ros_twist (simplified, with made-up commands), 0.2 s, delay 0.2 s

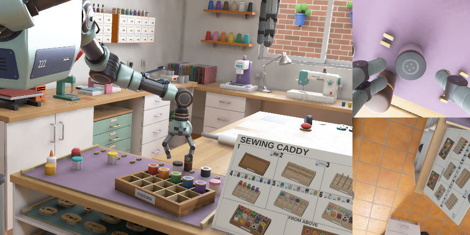R 625 3 1413, 0 0 -100, 0 100 0, 126, tips 0 -75 146, 12 74 147, -12 74 147. L 364 634 921, 0 0 -100, -99 -10 0, 54, tips 0 36 145, 12 -35 146, -12 -35 147. Base. Camera 581 -1020 1436, -14 97 -21, 98 16 7

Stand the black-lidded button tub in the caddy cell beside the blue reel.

right_twist: {linear: {x: 0.000, y: 0.000, z: 0.000}, angular: {x: 0.00, y: 0.00, z: 0.00}}
right_gripper: {position: 0.126}
right_thumb: {thumb_x: 0.000, thumb_y: 0.000, thumb_z: 0.000}
right_index: {index_x: 0.000, index_y: 0.000, index_z: 0.000}
right_middle: {middle_x: 0.000, middle_y: 0.000, middle_z: 0.000}
left_twist: {linear: {x: 0.000, y: 0.000, z: 0.000}, angular: {x: 0.00, y: 0.00, z: 0.00}}
left_gripper: {position: 0.054}
left_thumb: {thumb_x: 0.000, thumb_y: 0.000, thumb_z: 0.000}
left_index: {index_x: 0.000, index_y: 0.000, index_z: 0.000}
left_middle: {middle_x: 0.000, middle_y: 0.000, middle_z: 0.000}
cmd_vel: {linear: {x: 0.000, y: 0.000}, angular: {z: 0.00}}
